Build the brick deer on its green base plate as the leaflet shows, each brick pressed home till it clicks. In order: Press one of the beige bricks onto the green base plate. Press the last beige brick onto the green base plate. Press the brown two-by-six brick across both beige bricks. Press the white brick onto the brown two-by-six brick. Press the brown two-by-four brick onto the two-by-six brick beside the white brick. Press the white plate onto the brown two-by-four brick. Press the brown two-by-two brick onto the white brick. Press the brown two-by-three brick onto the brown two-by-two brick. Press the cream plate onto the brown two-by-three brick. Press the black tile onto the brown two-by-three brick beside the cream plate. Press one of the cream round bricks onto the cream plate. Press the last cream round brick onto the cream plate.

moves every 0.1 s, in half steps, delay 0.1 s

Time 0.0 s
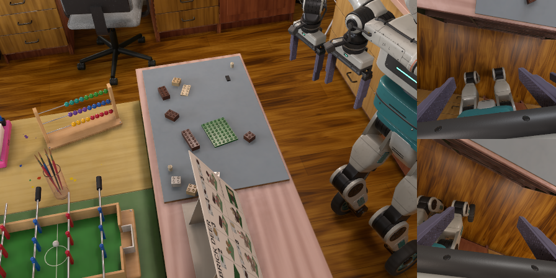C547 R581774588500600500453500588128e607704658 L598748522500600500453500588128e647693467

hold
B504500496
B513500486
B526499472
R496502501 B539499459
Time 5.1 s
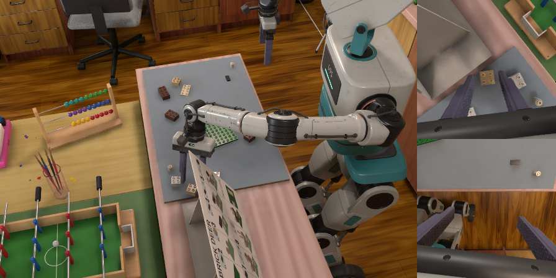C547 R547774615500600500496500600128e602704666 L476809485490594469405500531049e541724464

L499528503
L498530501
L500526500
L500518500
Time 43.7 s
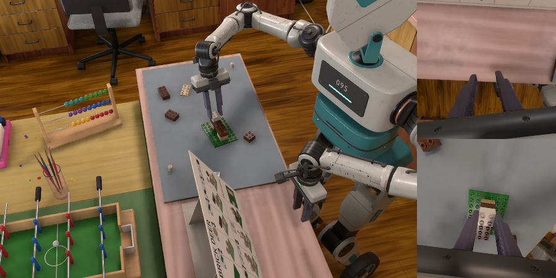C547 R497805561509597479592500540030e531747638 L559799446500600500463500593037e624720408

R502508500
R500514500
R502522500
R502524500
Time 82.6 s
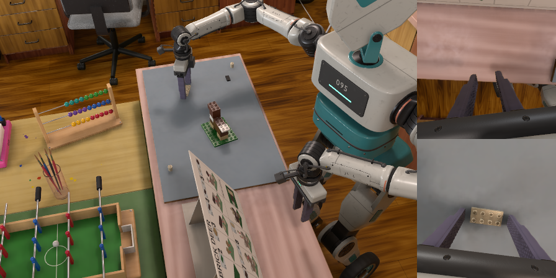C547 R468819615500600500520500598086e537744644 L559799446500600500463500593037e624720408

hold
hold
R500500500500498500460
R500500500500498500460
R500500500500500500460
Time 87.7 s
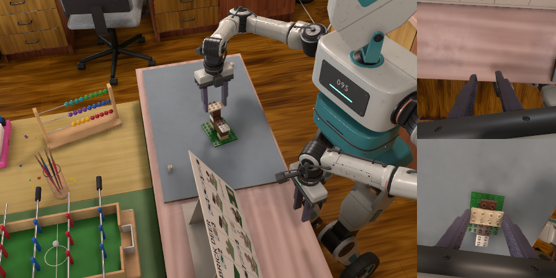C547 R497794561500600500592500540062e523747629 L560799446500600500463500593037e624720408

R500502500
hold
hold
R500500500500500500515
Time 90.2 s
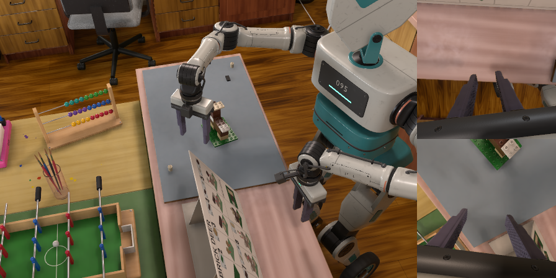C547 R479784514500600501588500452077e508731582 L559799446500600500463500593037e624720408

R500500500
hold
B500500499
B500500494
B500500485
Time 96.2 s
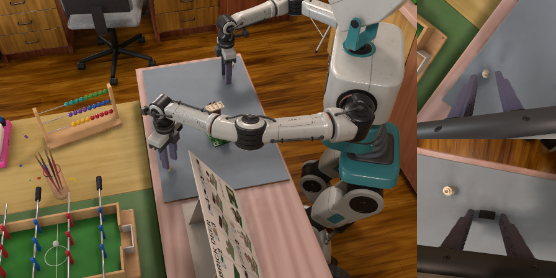C547 R511819632500600500522500402053e581747658 L456811510500600500553500585037e521735472

hold
R500500500500500500461
hold
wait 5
R500492497500502500500
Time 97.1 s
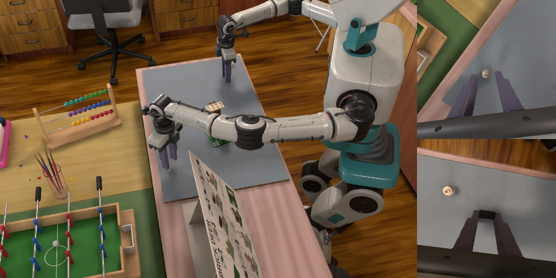C547 R511819632500600500522500402031e581747658 L456811510500600500553500585037e521735472

R497478490500506500500
R495466478500514500500
R490462461498524499500
R487462449498532499500
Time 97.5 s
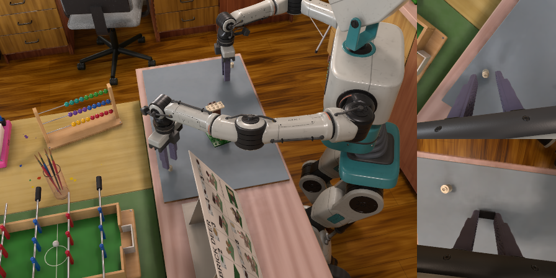C547 R510814629500600500514500401031e580745657 L456811510500600500553500585037e521735472

R484464444500534500500
R485468442500536500500
R486470443500536500500
R485470445500536500500
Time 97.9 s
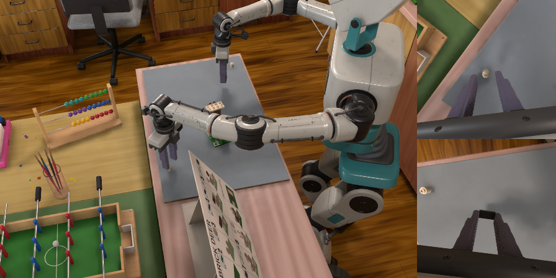C547 R507807616500600500487500401031e574742651 L456811510500600500553500585037e521735472

R485470442500536500500
R485472442500536500500
R485470442500536500500
R485470442500536500500
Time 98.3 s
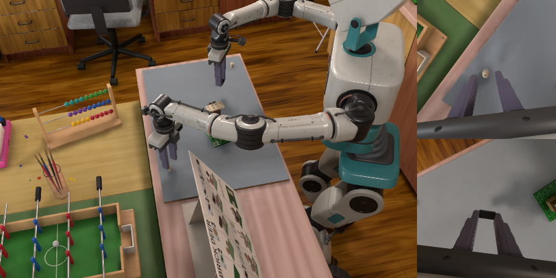C547 R503800604500600500460500408031e568739644 L456811510500600500553500585037e521735472

R484472444500536500500
R484472444500536500500
R485470442500534500500
R485470442499534502500
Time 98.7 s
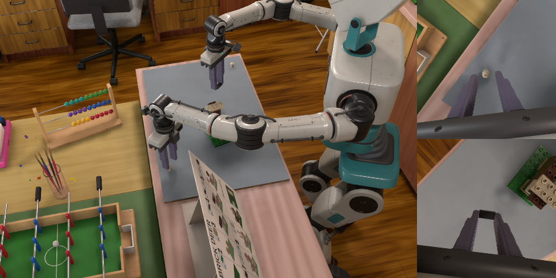C547 R500794591500600500437500423031e562736634 L456811510500600500553500585037e521735472

R485470442499536502500
R486474443500536500500
R484478444500536500500
R484490446500534500500
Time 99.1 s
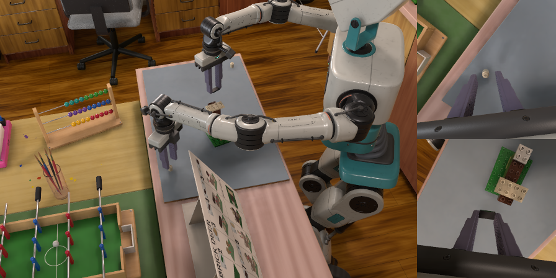C547 R497787578500600500418500443031e558732622 L456811510500600500553500585037e521735472

R487504452500530500500
R490518464500522503500
R495528483500510503500
R499526494500504500500
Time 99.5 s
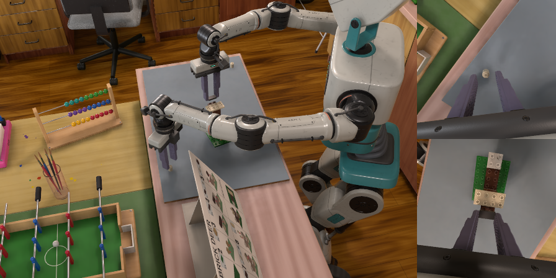C547 R494789569500600500408500460031e556732612 L456811510500600500553500585037e521735472

hold
R500502500
hold
hold
R500504500500498500500
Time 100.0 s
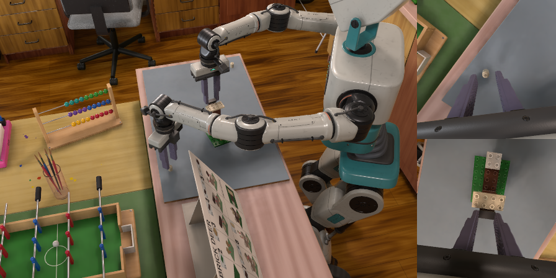C547 R494792569500600500408500461031e555733611 L456811510500600500553500585037e521735472

R502506501501498498500
R502506501
R501506498
R500504497
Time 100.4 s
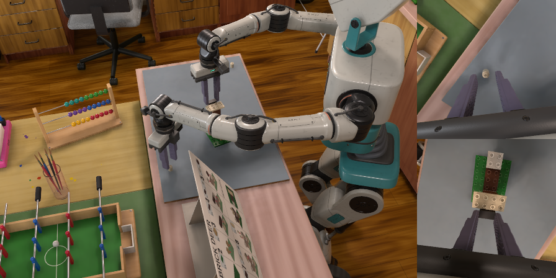C547 R494793569501600501408501460031e555734611 L456811510500600500553500585037e521735472

hold
hold
R501502498 L500502500
R503502500 L498512499
R502500501 L498522499
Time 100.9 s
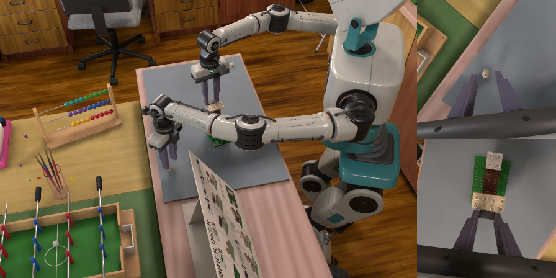C547 R494793568500600501408501460031e555734611 L456811510500600500553500585037e521735472

R500500503 L497528500
R499502502 L498528499
R499506502 L500522500
R500508500 L498514499
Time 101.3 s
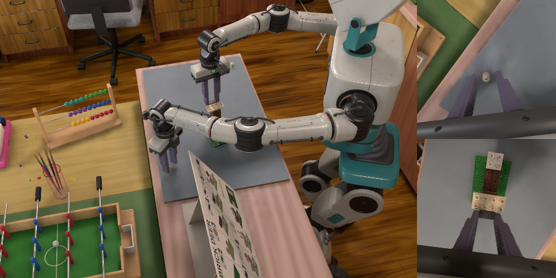C547 R494793568501600500408501460031e555734611 L456816510500600500553500585037e521738473

R500508500
L500502500
hold
hold
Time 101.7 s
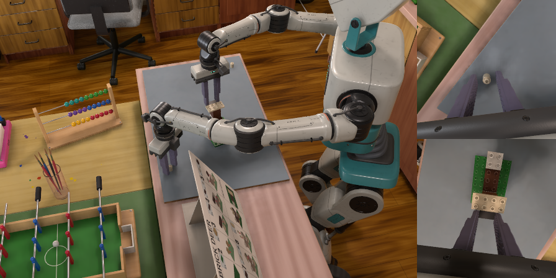C547 R494794568500600501408501460031e555734611 L456818510500600500553500585037e521739473

R500506500
R500508500
R500510500
hold
R500506500
R500502500
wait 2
R500502500500500500515 L500500500500500500463
hold
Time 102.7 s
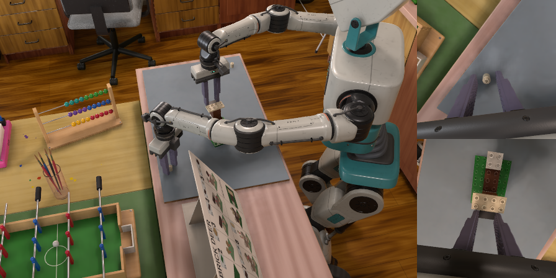C547 R494794568500600500408501460031e555734611 L456818510500600500553500585037e521739473

R498500499
hold
hold
hold
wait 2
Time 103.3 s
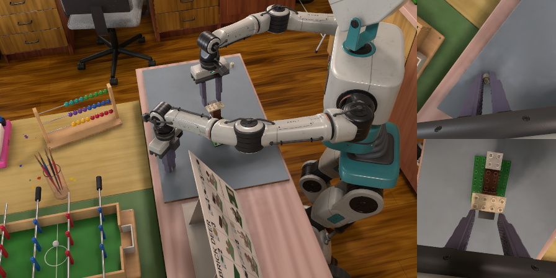C547 R494794568500600500408501460046e555734611 L456818510500600500553500585014e521739473

R502496501
R502484504
R503470512500502500500 L502498501
R512470540500506500500 L503484505e500486500
R519480569500510500500 L510470513e501472498
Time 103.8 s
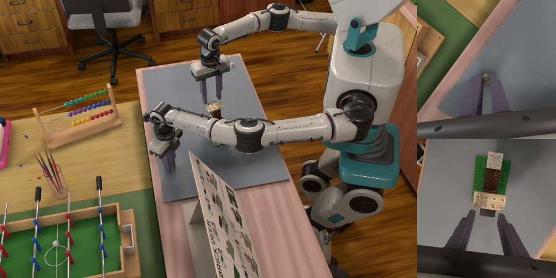C547 R495791570500600500408501461046e556733612 L456818510500600500553500585014e521739473

R526498590500514500500 L527458534500502500500e501468496
R526512595500514500500 L540452552
R528522596498514499500 L549450564500504500500
R528528596498516499500 L554452571
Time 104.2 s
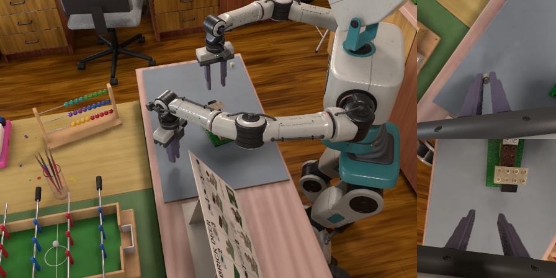C547 R500789587500600501405500469046e561733630 L461809517499600500554500584014e521732472

R526528595500516500500 L557454573500504497500
R526526595501514498500 L557456573500504497500
R526526595501514498500 L558456572500504500500e502466530
R526528595500514500500 L558456572
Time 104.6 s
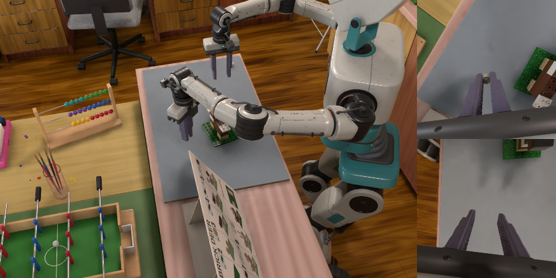C547 R506795609500600500402500480046e570737646 L473799533500600500556500583014e521727475

R526528595500514500500 L557456573501504498500
R526526595500514500500 L555458572
R526528595501514498500 L552464567501502498500
R525528594501516498500 L546476557500502500500e506480538
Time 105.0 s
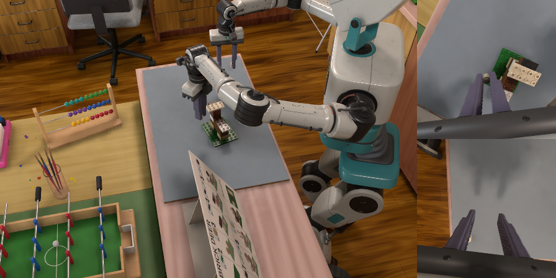C547 R511801630500600500400500491046e581740658 L486790549500600500558500581014e522720483

R522528584500514500500 L529498538500502500500
R520528572500510500500 L513514518
R514526550500508500500 L505514507
R509522530
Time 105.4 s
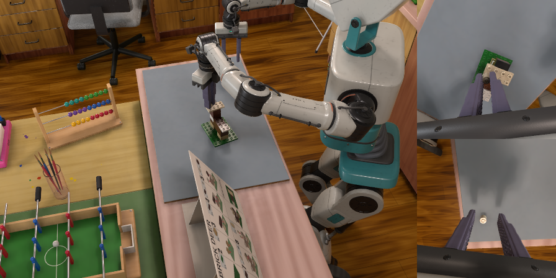C547 R517807648500600500400500501046e590743665 L493788558500600500559501581014e523718489

R504512514
hold
R500500500
R500500500
R500500500500502500492 L498502499
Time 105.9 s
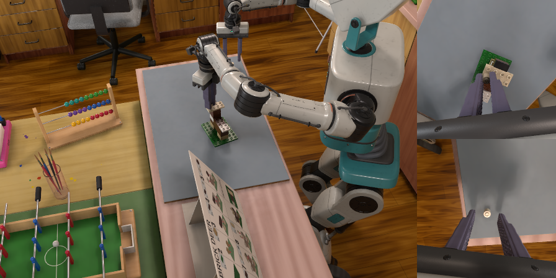C547 R518810652500600500400500503046e592744666 L493789558500600500559500581014e523719489

L498506499
L497510498
hold
R500502500 L500504497
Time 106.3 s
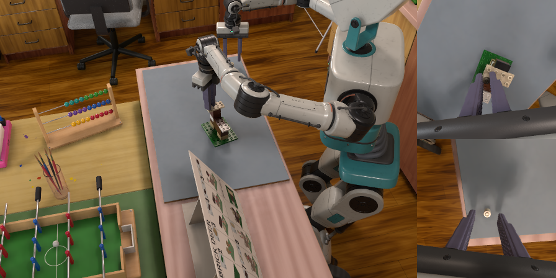C547 R518811652500600500400500504038e592744666 L493790557500600500559500581014e523719489

R499512502 L501502498
R499522502 L502502501
R498528499
R500530500e498506499 L500502503
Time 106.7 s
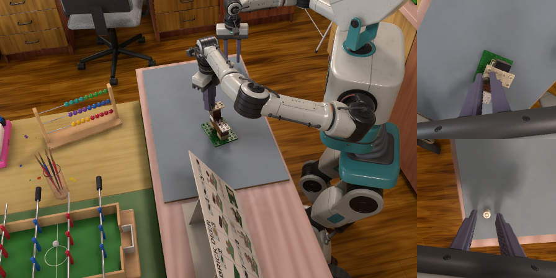C547 R518813653500600500400500504038e592745666 L493790557500600500559500581014e523719488

R500522500e500502500 L499504502
R500512500 L500506500
L500506500501500498500
hold
